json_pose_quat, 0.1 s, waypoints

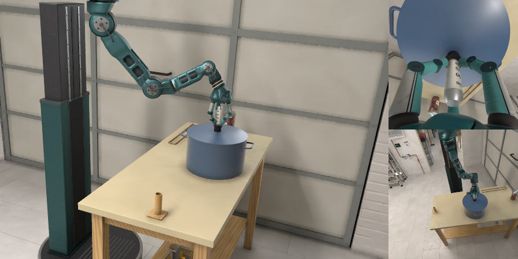R 578 166 237, 0 0 -100, -99 13 0, 24, tips 0 -21 152, 18 10 152, -18 10 152. Base. Camera 958 -1524 793, -26 91 -33, 95 30 7
{"arm": {"position": [0.578, 0.166, 0.237], "rotation": [0.000, 0.661, -0.750, -0.001], "gripper": 0.024, "thumb": [0.000, -0.021, 0.152], "index": [0.018, 0.010, 0.152], "middle": [-0.018, 0.010, 0.152]}, "base": [0.000, 0.000, 0.000]}

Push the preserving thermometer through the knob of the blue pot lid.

{"arm": {"position": [0.578, 0.166, 0.259], "rotation": [0.000, 0.657, -0.754, 0.000], "gripper": 0.046, "thumb": [0.000, -0.033, 0.153], "index": [0.028, 0.016, 0.153], "middle": [-0.029, 0.016, 0.153]}, "base": [0.000, 0.000, -0.001]}
